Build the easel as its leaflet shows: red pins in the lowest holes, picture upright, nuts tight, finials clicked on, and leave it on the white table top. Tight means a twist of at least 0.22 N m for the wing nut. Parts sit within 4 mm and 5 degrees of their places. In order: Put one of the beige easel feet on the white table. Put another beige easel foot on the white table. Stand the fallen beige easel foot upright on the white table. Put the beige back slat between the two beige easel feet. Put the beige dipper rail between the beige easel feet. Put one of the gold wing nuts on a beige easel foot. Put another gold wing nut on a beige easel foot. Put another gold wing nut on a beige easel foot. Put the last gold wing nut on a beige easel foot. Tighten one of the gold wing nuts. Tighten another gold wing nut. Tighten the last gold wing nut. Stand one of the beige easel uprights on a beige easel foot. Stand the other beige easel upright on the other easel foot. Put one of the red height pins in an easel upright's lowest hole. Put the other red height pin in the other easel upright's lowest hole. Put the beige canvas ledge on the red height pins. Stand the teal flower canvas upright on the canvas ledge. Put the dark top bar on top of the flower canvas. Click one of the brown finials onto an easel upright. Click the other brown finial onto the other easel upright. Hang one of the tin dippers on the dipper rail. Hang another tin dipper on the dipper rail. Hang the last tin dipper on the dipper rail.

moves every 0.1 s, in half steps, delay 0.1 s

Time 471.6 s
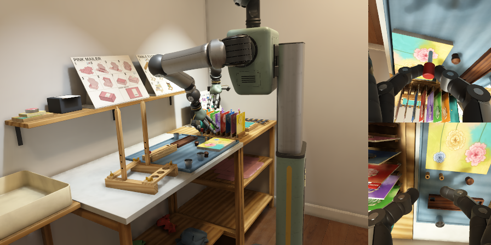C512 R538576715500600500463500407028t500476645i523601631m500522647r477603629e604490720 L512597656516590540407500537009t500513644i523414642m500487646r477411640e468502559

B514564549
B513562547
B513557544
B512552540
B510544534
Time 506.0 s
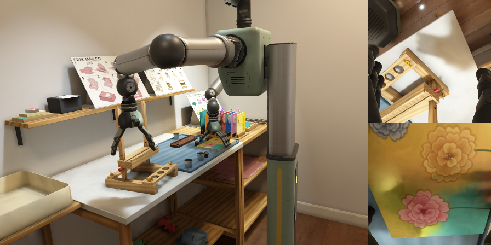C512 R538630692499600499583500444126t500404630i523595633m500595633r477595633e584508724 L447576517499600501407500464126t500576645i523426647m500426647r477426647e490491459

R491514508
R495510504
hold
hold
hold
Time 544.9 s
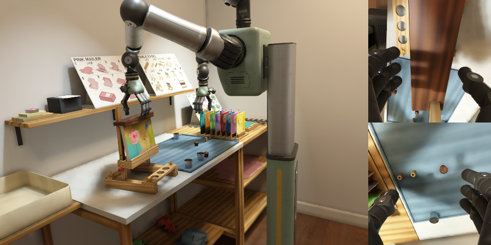C512 R527576701500600501432500426086t500447645i523550647m500551647r477551647e593489726 L444549580501600501409501542079t500549645i523453647m500453647r477453647e464453510

L575462464
L574472459498496499500e523488457
L568482454498490499500e522494454
L544502443498472499500e518512443
L506530429500450500500e513536437
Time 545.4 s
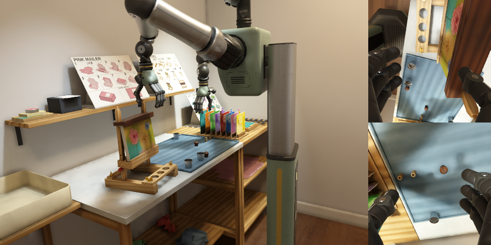C512 R527576701500600501432500426086t500447645i523550647m500551647r477551647e593489726 L462542569501600500407500536079t500549645i523453647m500453647r477453647e471452495

L482550421500436500500e513550434
L476556416498430499500
L476556416498430499500
L476552419499432502500
L478554420499432502500
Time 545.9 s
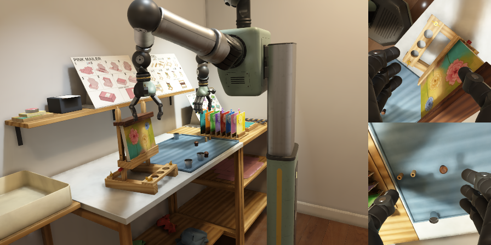C512 R527576701500600501432500426086t500447645i523550647m500551647r477551647e593489726 L457556547501600501403501476079t500549645i523453647m500453647r477453647e476468476

L478554420499430502500e532552449
L477552422499432502500
L477550425499436502500
L481546433499442502500
L484536445499452502500
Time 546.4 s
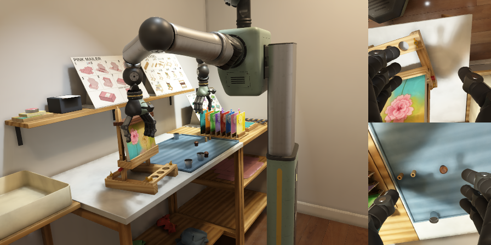C512 R527576701500600501432500426086t500447645i523550647m500551647r477551647e593489726 L450570526500600501437501423079t500549645i523453647m500453647r477453647e486483463

L489528459499464502500e517530485
L493518472499476502500e510524490
L498508483499486502500
hold
hold
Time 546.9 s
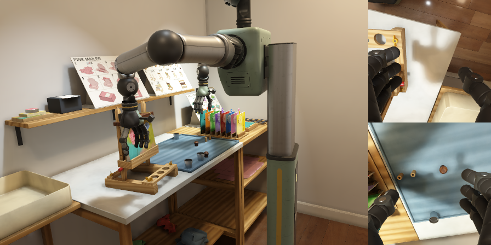C512 R527576701500600501432501426086t500447645i523550647m500551647r477551647e593489726 L448576518499600501458500409079t500549645i523453647m500453647r477453647e489488460

hold
hold
hold
L502498501
hold
L502498501
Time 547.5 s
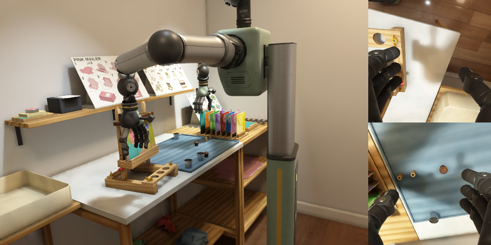C512 R527576701500600501432501426086t500447645i523550647m500551647r477551647e593489726 L447576518499600500459500409079t500549645i523453647m500453647r477453647e489488460

hold
hold
B500501500
B500507502
B499519505
B499533509
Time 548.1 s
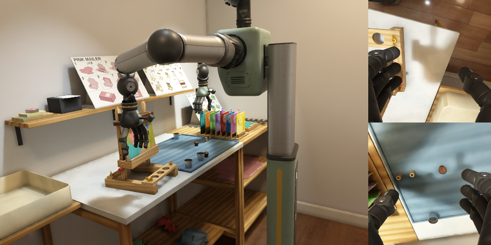C512 R525576699500600500433500426086t500447645i523550647m500551647r477551647e591489722 L447575515499600500459499409079t500549645i523453647m500453647r477453647e488488456

B498545511
B498554514
B497558515
B497558515
B497556515
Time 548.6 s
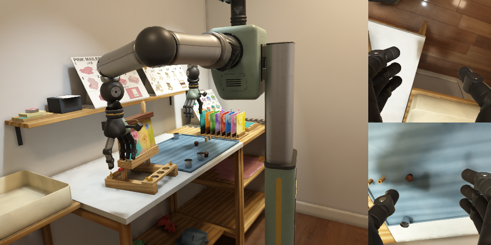C512 R508575667500600501437501422086t500447645i523550647m500551647r477551647e573489696 L439576480499600501464500407079t500549645i523453647m500453647r477453647e485488425

B498549513
B498540511
B499528508
B499516505
hold
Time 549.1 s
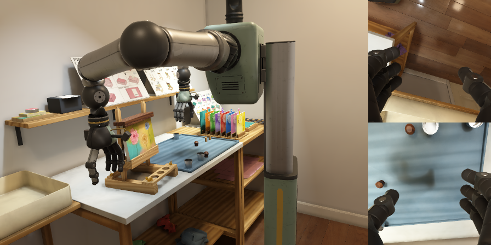C512 R497575646500600501440501420086t500447645i523550647m500551647r477551647e562489678 L436576456499600501467500405079t500549645i523453647m500453647r477453647e483488404

hold
hold
hold
hold
hold
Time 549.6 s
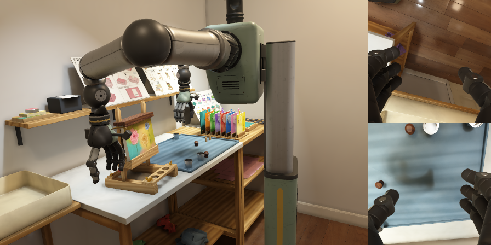C512 R498576647500600500440500420086t500447645i523550647m500551647r477551647e561489678 L436576458499600500467500405079t500549645i523453647m500453647r477453647e483488404

hold
hold
hold
Ri500501500
Rt500496501i500509500m500504500r500508500
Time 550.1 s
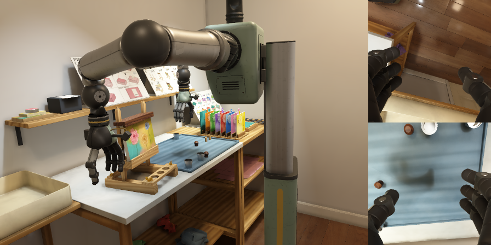C512 R498576647500600501440500420086t500448645i523551647m500551647r477551647e561489678 L436576457499600500467500405079t500549645i523453647m500453647r477453647e483488404

Rt500490502i500521498m500511501r500521498
Rt500483501i500537491m500518500r500538491
Rt500484500i500537487m500518499r500538486
Rt500486499i500526488m500512499
Ri500513491r500513492
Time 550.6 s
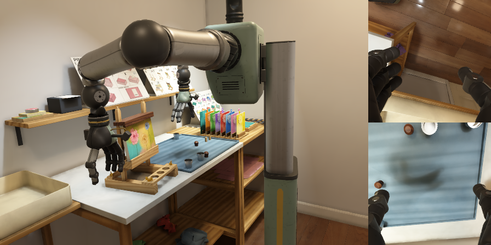C512 R498576647500600501440501420126t500429646i523595636m500572647r477594635e561489678 L436576457499600500467500405079t500549645i523453647m500453647r477453647e483488404

Ri500508493r500507495
Ri500504496r500505496
R503500500500498500500t500501500m500498500
R511512498500488497500t500505500m500495500
R522526497502476494500t500508500m500492500e490496497
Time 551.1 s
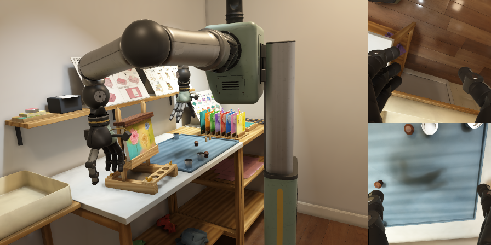C512 R499577647501600501443501418126t500427646i523598633m500571647r477602630e561489678 L436576457499600500467500405079t500549645i523453647m500453647r477453647e483488404

R534544495503462490500t500510499m500490499e481488498
R541556496504450485500t500509499m500490499e473496499
R548564496502442484500t500508499m500490500e470508497
R554570496501438483500t500507499m500490500 Le496502502
R554572496499436482500t500507500m500489500
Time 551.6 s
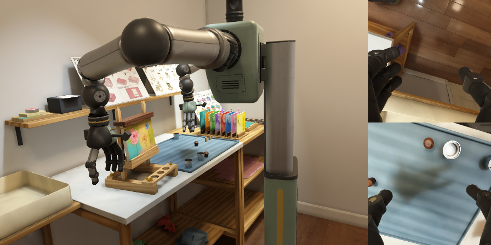C512 R509590646512599506481508402101t500439645i523598633m500557647r477602629e557489677 L436576457499600500467500405079t500549645i523453647m500453647r477453647e483487404

R552570494497438480500t500507500m500489500
R548566494496442479500t500507500m500489500
R546566495495448481500t500508500m500489500
R532564497495460486500t500509500m500488500
R522560497497474490500t500509500m500488500
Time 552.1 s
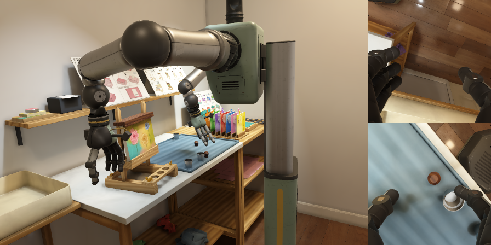C512 R522610645525596512535502407074t500448645i523598633m500540646r477602629e548497676 L436576457499600500467500405079t500549645i523453647m500453647r477453647e483488404

R511546498498488496500t500509500m500490500
R507530500500496500500t500509500m500495500
R504514501t500509500m500496500
Rt500509500
Rt500510500
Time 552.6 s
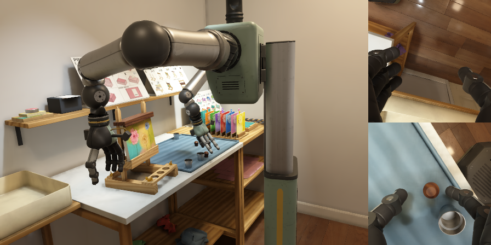C512 R524619645527595514544501410049t500462645i523598633m500529647r477602629e543502674 L436576457499600500467500405079t500549645i523453647m500453647r477453647e483488404

Rt500504499m500493499
Rt500513497i500502498m500479494r500497502
Rt500502500i500505496m500501500r500500499
R502500501t500502501r500502498
Rt500499501r500502498
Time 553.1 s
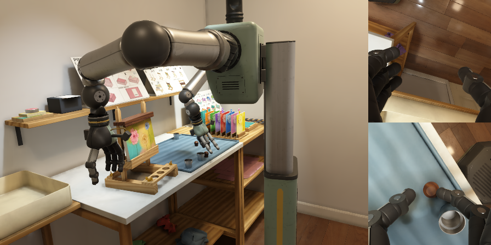C512 R523619645527595514544501410035t500470645i523600632m500523646r477599633e543502675 L436576457499600500467500405079t500549645i523453647m500453647r477453647e483488404

R502500501
Rr500503498
Rr500503498
Rr500504496
R501508498
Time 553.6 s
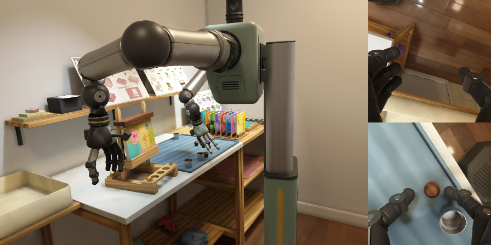C512 R523619645527595514544501410040t500470645i523601630m500527646r477600631e543502674 L436576457499600500467500405079t500549645i523453647m500453647r477453647e483488404

R501526496r500503497
R501536496498500499500
R501532498
R503520500
R503508500
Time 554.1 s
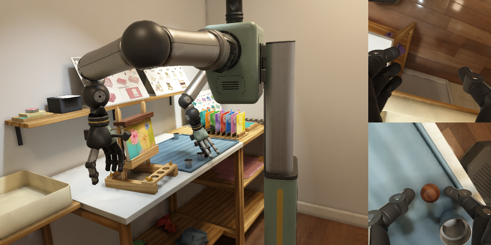C512 R523627644528595513544500410040t500470645i523602630m500527646r477600632e540506673 L436576457499600500467500405079t500549645i523453647m500453647r477453647e483488404

Rr500504496
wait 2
Rt500504500m500497500r500503497
Rt500505500m500496500
Rt500505500m500496500
Rt500505500m500496500r500503497
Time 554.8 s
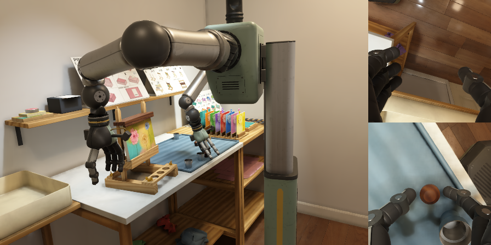C512 R523627644527595513544500410034t500473645i523602630m500525646r477599632e540507673 L436576457499600500467500405079t500549645i523453647m500453647r477453647e483488404

Rt500505500m500496500
Rt500505500m500496500
Rt500505500m500496500
Rt500505499m500492498
Rt500516493i500498501m500475489r500501499
Rt500526487i500495504m500461478r500498502
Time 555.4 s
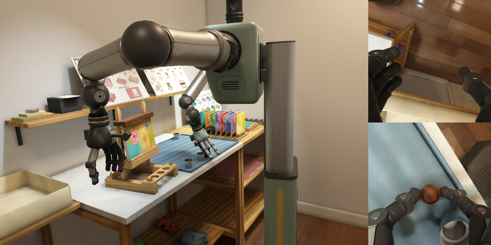C512 R523627644527595513544500410024t500479645i523601630m500520646r477599633e540507673 L436576457499600500467500405079t500549645i523453647m500453647r477453647e483488404

Rt500529484i500493506m500458474r500495504
Rt500529485i500495504m500457474r500494504
R503488500i500496503r500495504
R503466500r500495504
R498440499500502500500i500497502r500494504
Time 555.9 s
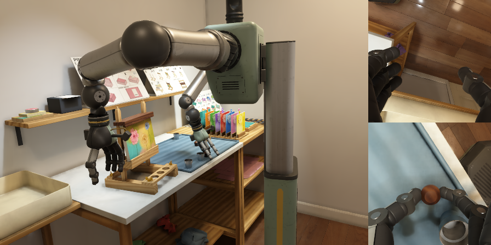C512 R523626644527595513544500410021t500481644i523592638m500519646r477592638e540506673 L436576457499600500467500405079t500549645i523453647m500453647r477453647e483488404

R496420495r500498502
R487406485500506500500
R472398471500514503500i500498501e487448500
R461394462500518503500r500500499e469434494 Le496502502
R457392457499518502500t500528486i500497501r500498501e458416486
